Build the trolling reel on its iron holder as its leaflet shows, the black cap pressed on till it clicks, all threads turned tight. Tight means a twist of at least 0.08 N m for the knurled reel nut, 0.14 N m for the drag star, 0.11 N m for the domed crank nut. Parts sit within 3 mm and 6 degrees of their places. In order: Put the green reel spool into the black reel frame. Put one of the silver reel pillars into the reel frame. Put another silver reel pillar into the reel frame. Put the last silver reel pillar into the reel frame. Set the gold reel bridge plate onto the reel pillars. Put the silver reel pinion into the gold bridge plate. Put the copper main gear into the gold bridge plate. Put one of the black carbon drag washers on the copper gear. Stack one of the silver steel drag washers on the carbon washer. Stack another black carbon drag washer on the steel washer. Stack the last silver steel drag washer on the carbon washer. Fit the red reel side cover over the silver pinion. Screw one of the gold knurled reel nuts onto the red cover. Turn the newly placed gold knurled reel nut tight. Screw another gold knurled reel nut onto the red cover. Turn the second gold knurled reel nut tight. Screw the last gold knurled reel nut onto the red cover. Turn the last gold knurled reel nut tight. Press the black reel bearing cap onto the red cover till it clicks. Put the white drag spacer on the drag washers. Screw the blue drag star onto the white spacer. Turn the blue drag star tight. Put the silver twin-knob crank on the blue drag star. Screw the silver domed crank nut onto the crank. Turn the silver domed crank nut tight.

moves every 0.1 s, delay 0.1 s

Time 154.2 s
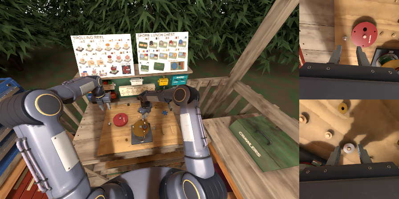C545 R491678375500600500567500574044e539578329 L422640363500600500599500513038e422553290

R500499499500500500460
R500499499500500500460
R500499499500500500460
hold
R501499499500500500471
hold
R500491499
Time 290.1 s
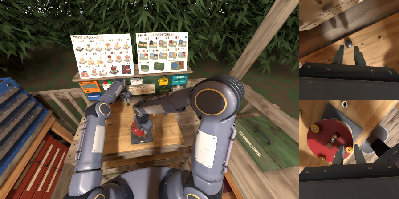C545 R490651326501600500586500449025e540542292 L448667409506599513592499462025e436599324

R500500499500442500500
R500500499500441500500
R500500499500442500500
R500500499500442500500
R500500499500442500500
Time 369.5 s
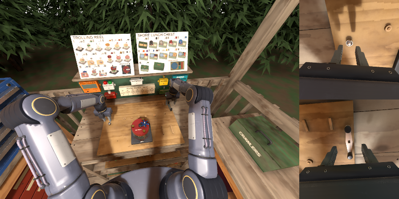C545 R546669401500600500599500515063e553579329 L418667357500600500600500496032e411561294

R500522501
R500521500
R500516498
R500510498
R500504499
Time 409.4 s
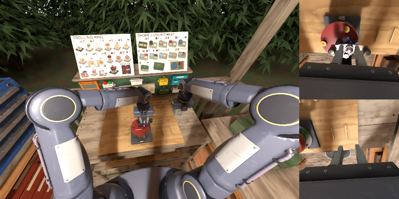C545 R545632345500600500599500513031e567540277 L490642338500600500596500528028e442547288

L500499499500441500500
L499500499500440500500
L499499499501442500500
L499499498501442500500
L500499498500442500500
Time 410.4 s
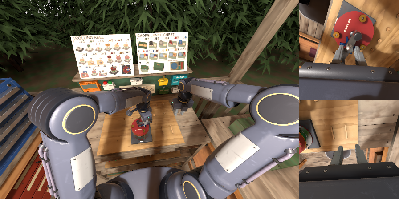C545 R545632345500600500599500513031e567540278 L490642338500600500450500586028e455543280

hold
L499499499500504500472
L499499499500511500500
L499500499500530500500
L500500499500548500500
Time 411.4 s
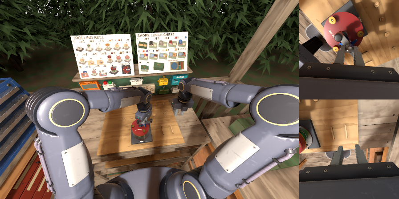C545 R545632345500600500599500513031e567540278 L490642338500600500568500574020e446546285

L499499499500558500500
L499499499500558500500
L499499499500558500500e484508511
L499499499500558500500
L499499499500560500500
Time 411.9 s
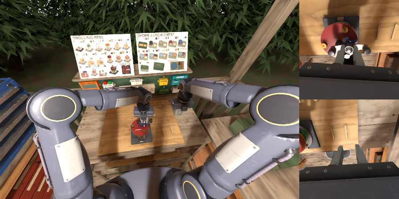C545 R545632345500600500599500513031e567540277 L490642338500600500597500476020e438549290

L499499498500558500500
L499499499500559500500
L499499499500558500500
L499499499500559500500
L499499499500558500500
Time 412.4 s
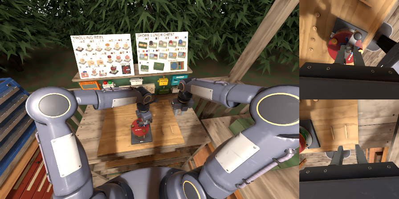C545 R545632345500600500599500513031e567540277 L490642338500600500527500404020e432553295

L499499499500560500500
L499499499500558500500e487514512
L499499499500559500500
L499499499500559500500
L499499499500559500500
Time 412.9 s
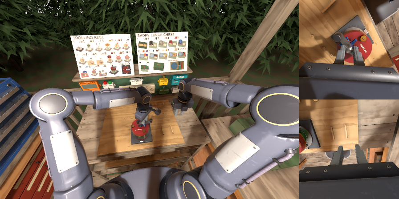C545 R545632345500600500599500513031e567540277 L490642338500600500428500431020e426560300

L499499499500559500500
L499499499500559500500
L499499499500559500500
L499499499500555500500e491516510
L499500498500536500500
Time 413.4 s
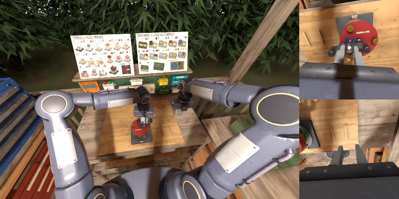C545 R545632345500600500599500513031e567540277 L490642338500600500404500527021e421566304

hold
L499500499500503500500
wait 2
L499500499500500500510
L499500499500500500508
hold
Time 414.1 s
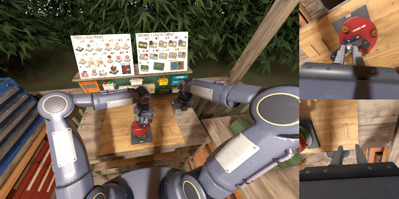C545 R545632345500600500599500513031e567540277 L490642338500600500408500539022e421568305

hold
L500497498
L500484498500499500500
L498470498500495500500
L491463497500480500500
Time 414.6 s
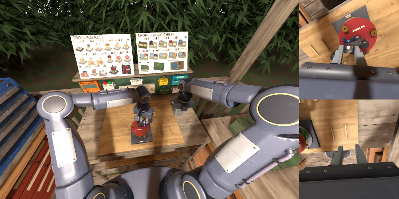C545 R545632345500600500599500513031e567540277 L490638338500600500408500538028e421565303

L484465494500463500500
L479474493500452500500
L477486492500448500500
L477494492500445501500
L477497492500445501500e494486477
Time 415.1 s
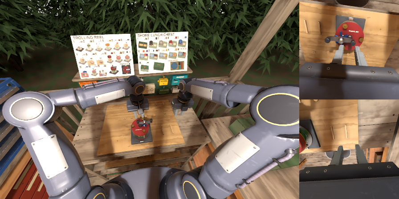C545 R545632345500600500599500513031e567540277 L481625335500600500406500465028e417554289

L477498492500445500500
L476499493500446500500
L477499492500445500500
L478499492500446500500
L477500492500445500500
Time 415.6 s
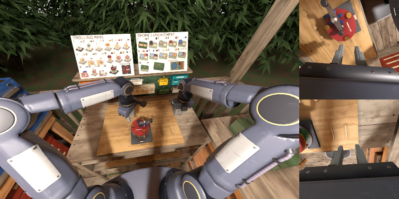C545 R545632345500600500599500513031e567540278 L469624332500600500479500402028e415547276

L477500492500445500500
L477499492500446500500
L477499492500446500500
L478499492499446500500
L477499493500445500500
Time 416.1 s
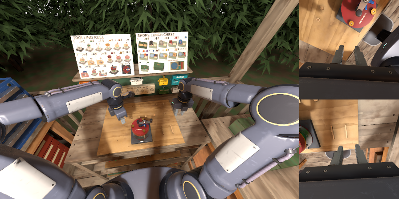C545 R545632345500600500599500513031e567540278 L457625328500600500571500429028e416542265

L477500493500446500500
L477500492500446500500
L479499492500449500500
L481499493500454500500
L485499495500464500500
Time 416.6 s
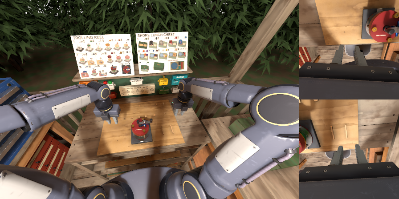C545 R545632345500600500599500513031e567540278 L445624325501600501598499517028e416540256

L490500496499476500500
L495500498500488500500
hold
L500499499500500501500
hold
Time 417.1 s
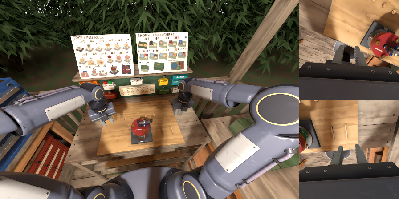C545 R545632345500600500599500513031e567540278 L441625324501600500589499547028e416540254

hold
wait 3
L501500498
hold
hold
hold
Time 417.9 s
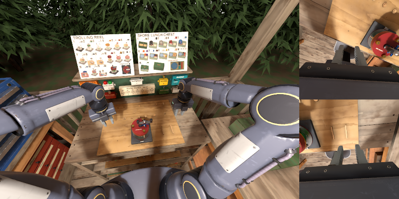C545 R545632345500600500599500513031e567540278 L442625324500600500589500546028e416540254

hold
hold
hold
hold
hold
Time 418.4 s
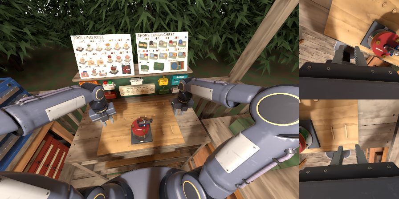C545 R545632345500600500599500513031e567540278 L442625324500600500589500546028e416540254

hold
hold
hold
hold
hold
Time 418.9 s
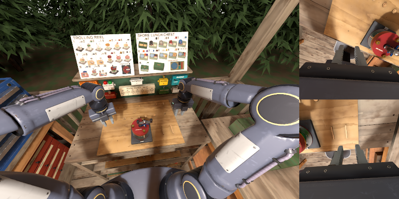C545 R545632345500600500599500513031e567540278 L442625324500600500589500546028e416540254

done
